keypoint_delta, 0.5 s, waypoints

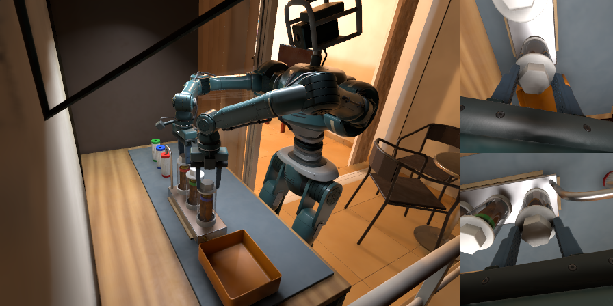R -137 470 895, 1 100 0, -55 1 84, 48. L -38 471 722, 1 100 0, 99 -1 13, 48. Base. Camera 671, 3 44 90, 100 -7 0

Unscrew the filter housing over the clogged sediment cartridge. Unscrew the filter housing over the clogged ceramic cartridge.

R501497500429501497569500502 L498497499471500435527500564 B500500500
